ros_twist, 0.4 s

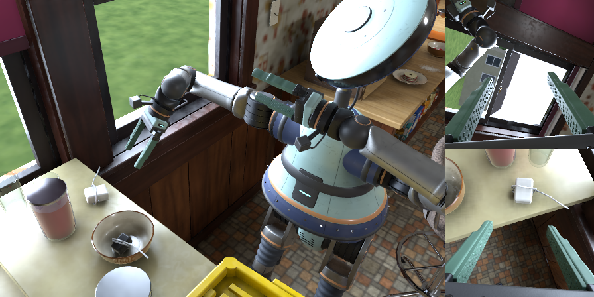R 406 -411 125, 54 -21 -82, -38 -93 0, 80. L 260 -109 397, 10 -99 12, 43 15 89, 80. Camera 877 298 792, -61 -50 -61, -65 76 3

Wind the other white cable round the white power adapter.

right_twist: {linear: {x: -0.004, y: 0.003, z: 0.004}, angular: {x: 0.00, y: 0.00, z: 0.00}}
right_gripper: {position: 0.080}
left_twist: {linear: {x: 0.000, y: 0.000, z: 0.000}, angular: {x: 0.00, y: 0.00, z: 0.00}}
left_gripper: {position: 0.080}
